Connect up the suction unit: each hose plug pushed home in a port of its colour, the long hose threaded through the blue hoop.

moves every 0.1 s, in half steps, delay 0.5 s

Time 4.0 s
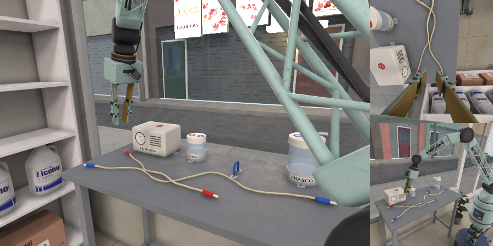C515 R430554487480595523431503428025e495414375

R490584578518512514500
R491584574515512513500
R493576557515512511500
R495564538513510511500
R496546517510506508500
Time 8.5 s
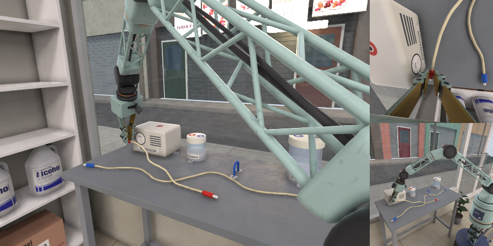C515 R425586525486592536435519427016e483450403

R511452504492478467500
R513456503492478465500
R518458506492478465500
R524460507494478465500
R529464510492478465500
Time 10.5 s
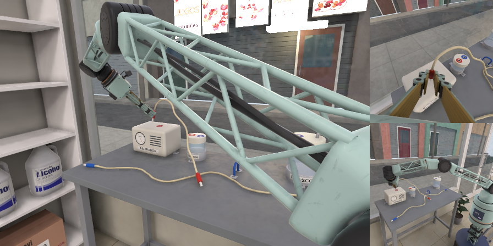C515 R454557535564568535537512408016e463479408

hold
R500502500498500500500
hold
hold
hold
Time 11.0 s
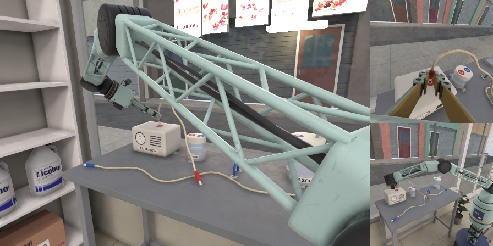C515 R459562536571557541549501413016e461480407

hold
hold
R498508499500500498500
R496514499501500498500
R498516500
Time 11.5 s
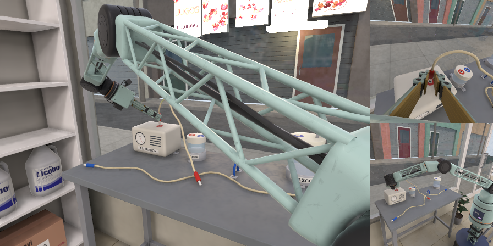C515 R459562536571558541550500413016e461480407

R502512501501500498500
R502512501
R500514500
R500510500
R500508500
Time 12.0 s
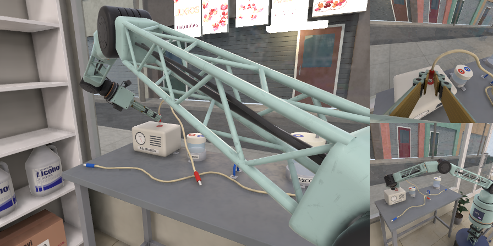C515 R459564536571557541550500413016e461481408

hold
hold
R500514500499498502500
R500524500
R502528501497500503500
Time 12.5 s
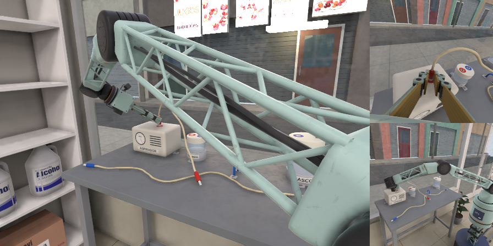C515 R459566536572556541550500413016e460483408

R503530503497500505500
R505528503
R505528503497500505500
hold
hold
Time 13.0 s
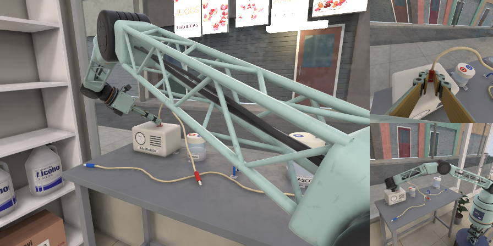C515 R459568536572556542550500414016e460483408

hold
hold
hold
R502518501497500503500
R500508500499500502500
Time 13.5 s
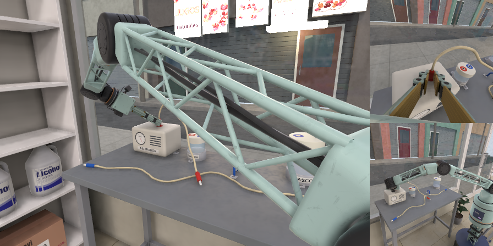C515 R459569536572556541550500413016e460484408

R500502500498500500500
R500498500
R500496500500500500500
hold
hold
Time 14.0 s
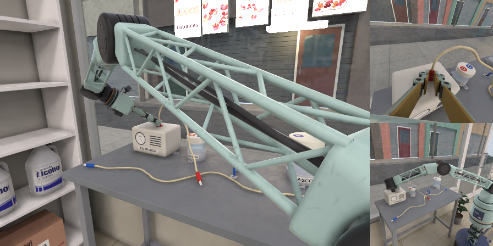C515 R459569536572556541550500413016e460484408

R500496500500500500516
hold
hold
R498498499
hold
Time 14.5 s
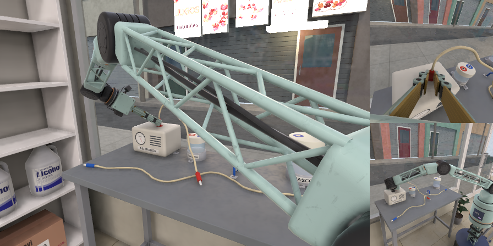C515 R459569536572556541550500413016e460484408

hold
hold
hold
hold
R493496497
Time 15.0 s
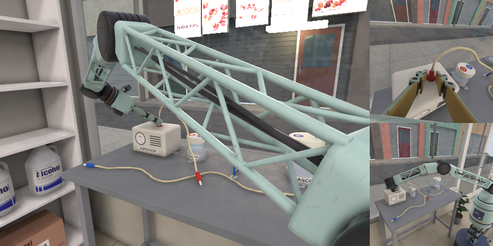C515 R459568536571557541550500413032e460483408

R486490491
R470482478500502500500
R461476466500506502500
R461474450504516507500
R471480437507526513500
R492492430508534517500
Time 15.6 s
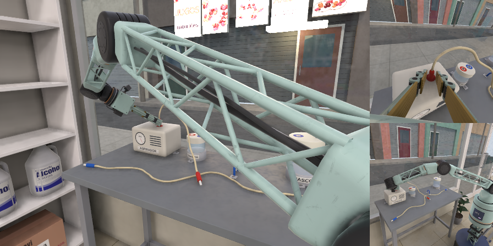C515 R458568536572556541550500413032e460483408

R514506427507536519500
R530512427505538519500
R536512426505540519500
R539516431505540519500
R544516432505540519500
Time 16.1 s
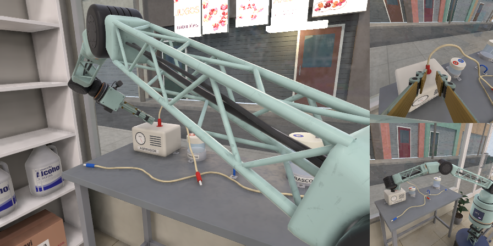C515 R450563526572559536541505409032e455480403

R544516434505538521500
R544518434505538521500
R546516434505540521500
R544518436503540522500
R544518436503538522500
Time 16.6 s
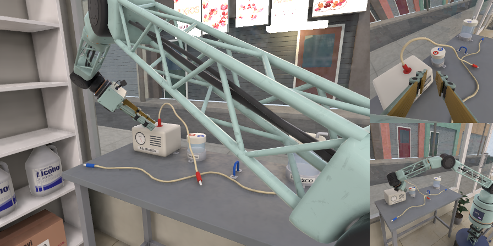C515 R456565507571568519510517402032e461467400

R544518436505538521500
R544518436505538521500
R546518436505538521500
R547518438505538521500
R549518437505538521500
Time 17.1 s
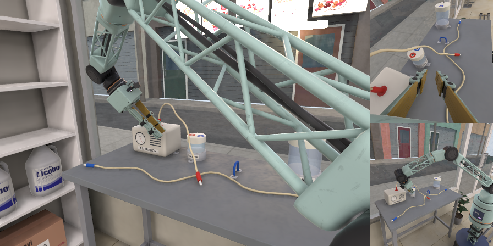C515 R468570491561579504476523406032e472451398

R550518441505538521500
R552518442505538521500
R553518444505538521500
R555520448505538521500
R560520457507536519500
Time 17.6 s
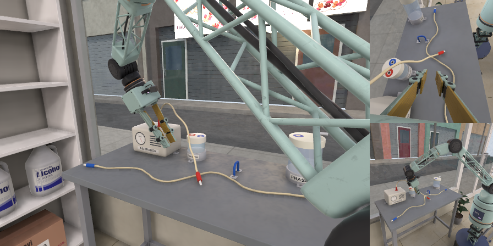C515 R479575474546588493444522420032e486436393

R563524464507536519500
R561532471507536519500
R556540476507534519500
R538542485506528517500
R521542493503522514500
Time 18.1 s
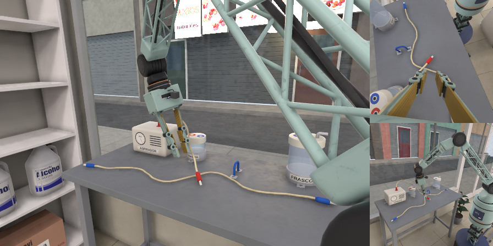C515 R493580460526596487418515444032e503422388

R508532498501514506500
R502522500500506502500
R500508498
hold
hold
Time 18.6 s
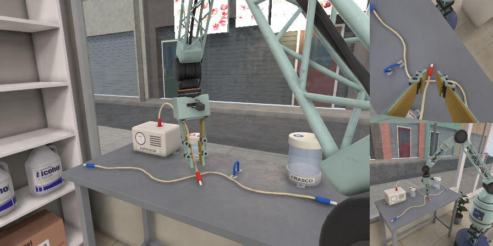C515 R507589453506599489404503472032e520416387

hold
R500512500
R500524498
R500530498
R501524498
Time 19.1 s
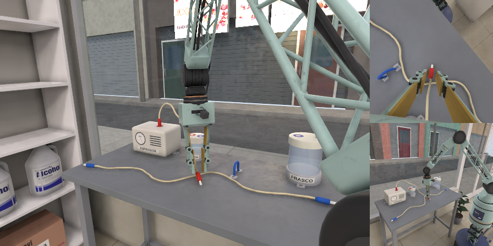C515 R508594453502599489402500478032e522418389

R501514498
R500506500
hold
hold
R500500500500500500468
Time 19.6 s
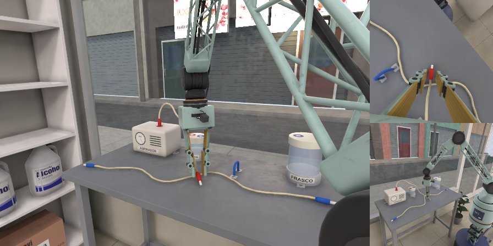C515 R508598453502599489402500478032e521420391

hold
hold
hold
hold
hold
hold
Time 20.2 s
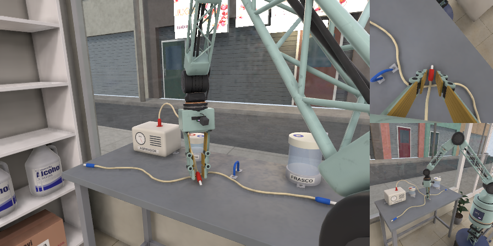C515 R508599452502599489402500478032e521421392

hold
hold
hold
R500490502502498500500
R499476506504498501500
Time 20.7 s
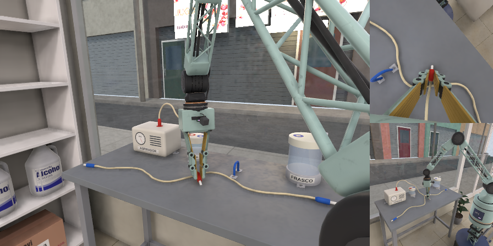C515 R508599452502599489402500478016e521421392

R501454512512494505500
R500436518519488512500
R501422522525484517500
R501418529529482518500
R501422539529482520500
R500424545529482518500
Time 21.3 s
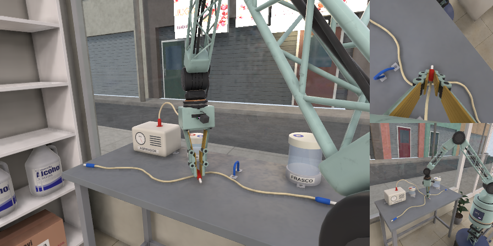C515 R508596453502600491403500477016e521420390

R498436554527482518500
R499446556526484516500
R500458562526484516500
R502468561524486515500
R501478564524486515500
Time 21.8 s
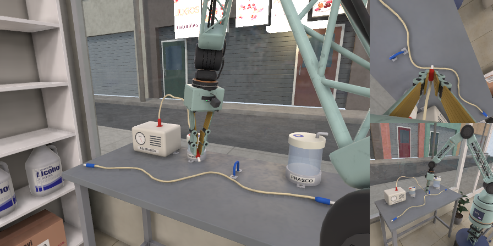C515 R508576461487598514408493462016e530405375

R499486564524486515500
R499490564524486515500
R500494568524488515500
R501498572525486517500
R500502578527484518500
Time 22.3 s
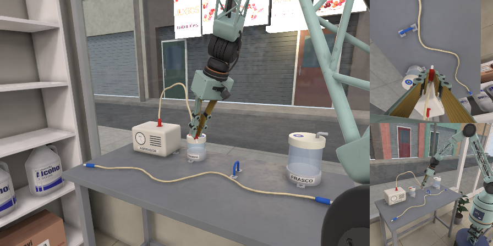C515 R508565476472591531415491448016e537401369

R499504582531484519500
R499508584531484519500
R499514574531484519500
R500520560527484518500
R500520535522490513500
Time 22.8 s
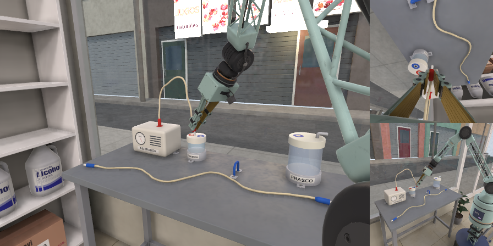C515 R508563493457579543424493435016e544406377

R500520516512496507500
R497512503505500505500
hold
hold
hold
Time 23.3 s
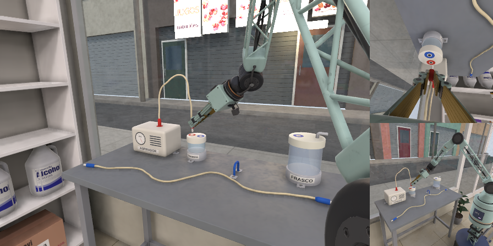C515 R508566511439561551435499424016e553420394

hold
R500508498
R501514498498500500500
R498516500
R497512503
R496514501
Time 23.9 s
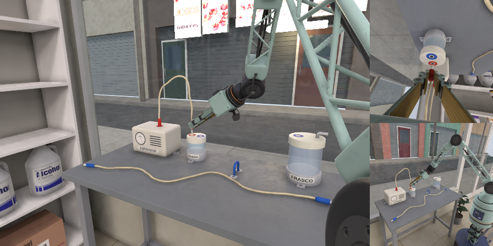C515 R507568512437557553436500424016e555424398

R500516500
hold
hold
R498504499
hold
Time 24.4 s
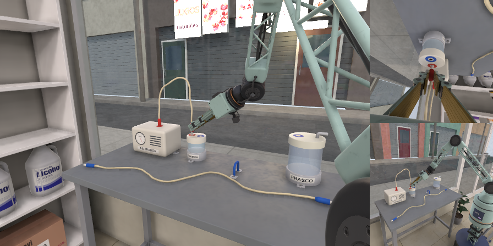C515 R507570512437557552436499423016e555426399

R498506499
R498514500
R498526500496498499500
R497528503495500497500
R497530503
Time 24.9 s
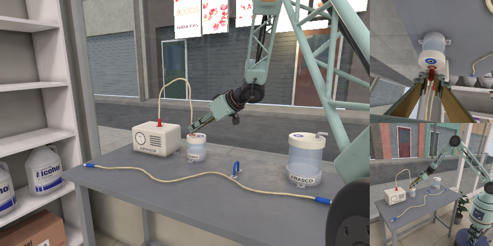C515 R507572512437557553436500423016e555427400

R495526503
R495528503495500495500
hold
hold
R496518501498500499500
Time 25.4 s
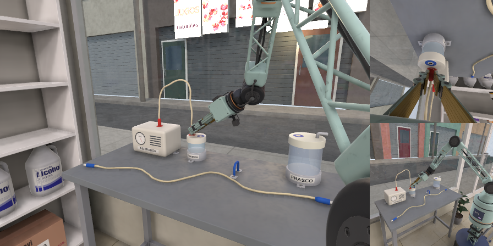C515 R507574512437558552436499423016e555429401

R498508500498500500500
R498502500
R498498499
R498496499500500500500
hold
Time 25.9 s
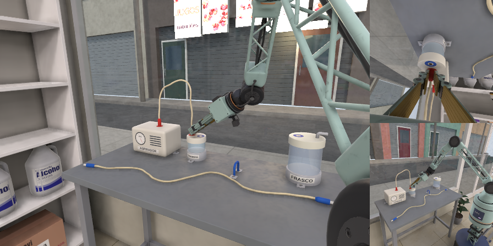C515 R507574512437558552436500423016e555429402

hold
hold
hold
hold
hold
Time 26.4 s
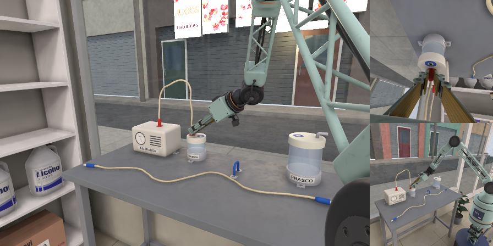C515 R507574512438558552436500424016e555428401

hold
hold
hold
hold
hold
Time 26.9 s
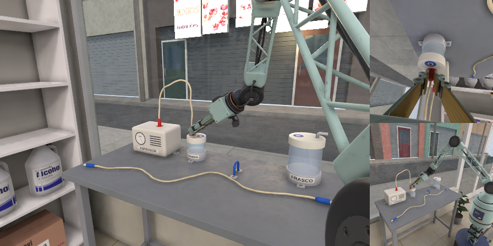C515 R507574512438557553435500424016e555428401

hold
hold
hold
hold
R500498498
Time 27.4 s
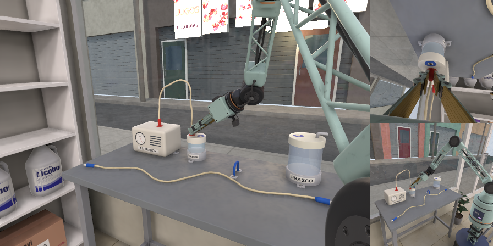C515 R507574512437558552436499423016e555428401

hold
hold
hold
R500498498502502501516
hold
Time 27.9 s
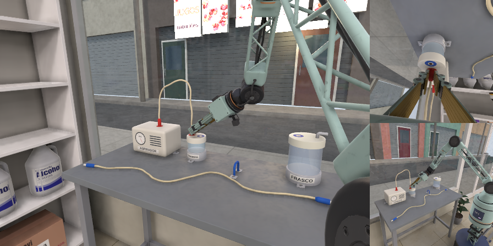C515 R507574512437558552436500423016e555428401

hold
hold
hold
hold
hold
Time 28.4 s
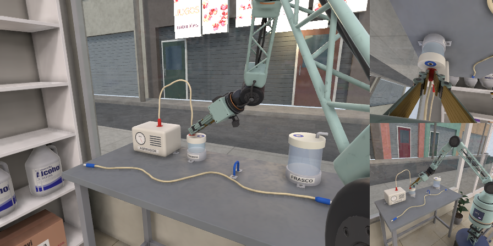C515 R507574512438557553435500424016e555428401

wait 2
R508494492
R514486480
R510474455
R493470434500498498500
R462476425497494495500
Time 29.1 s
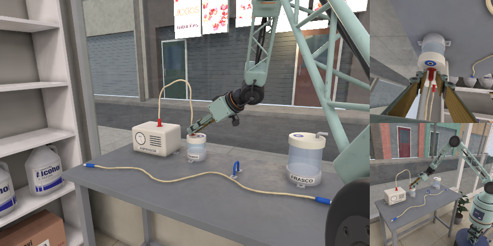C515 R507574512437558552436499423032e555428401

R430490430494490493500
R405504446494488491500
R394510461494486491500
R390514477494486491500
R388520487494488493500
